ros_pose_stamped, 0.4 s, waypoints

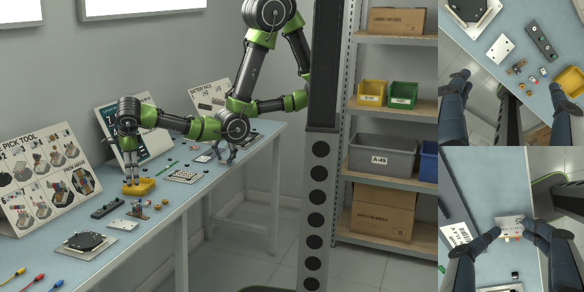R 304 -211 904, 0 0 -100, -94 34 0, 34, tips 0 -25 144, 12 26 146, -12 26 146. L 486 413 1049, 0 0 -100, 50 -86 0, 126, tips 0 75 145, 12 -74 146, -12 -74 146. Base. Camera -133 1806 1632, 21 -93 -31, -97 -22 0
right_pose: {position: {x: 0.3040, y: -0.2110, z: 0.9042}, orientation: {x: 0.575, y: -0.818, z: 0.001, w: 0.001}}
right_gripper: {position: 0.0341}
right_thumb: {thumb_x: 0.0000, thumb_y: -0.0249, thumb_z: 0.1444}
right_index: {index_x: 0.0115, index_y: 0.0263, index_z: 0.1461}
right_middle: {middle_x: -0.0115, middle_y: 0.0263, middle_z: 0.1461}
left_pose: {position: {x: 0.4860, y: 0.4127, z: 1.0494}, orientation: {x: 0.966, y: 0.260, z: -0.002, w: 0.000}}
left_gripper: {position: 0.1261}
left_thumb: {thumb_x: 0.0000, thumb_y: 0.0752, thumb_z: 0.1454}
left_index: {index_x: 0.0115, index_y: -0.0741, index_z: 0.1464}
left_middle: {middle_x: -0.0115, middle_y: -0.0739, middle_z: 0.1464}
base: {forward: 0.0000, left: 0.0000, turn_left: 0.000}

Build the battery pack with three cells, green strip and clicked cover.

right_pose: {position: {x: 0.3093, y: -0.2177, z: 0.9474}, orientation: {x: 0.559, y: -0.829, z: 0.000, w: 0.008}}
right_gripper: {position: 0.0192}
right_thumb: {thumb_x: 0.0000, thumb_y: -0.0178, thumb_z: 0.1424}
right_index: {index_x: 0.0115, index_y: 0.0205, index_z: 0.1448}
right_middle: {middle_x: -0.0115, middle_y: 0.0205, middle_z: 0.1448}
left_pose: {position: {x: 0.4858, y: 0.4128, z: 1.0496}, orientation: {x: 0.966, y: 0.260, z: -0.002, w: 0.001}}
left_index: {index_x: 0.0115, index_y: -0.0740, index_z: 0.1465}
left_middle: {middle_x: -0.0115, middle_y: -0.0740, middle_z: 0.1463}
base: {forward: 0.0002, left: 0.0000, turn_left: 0.000}
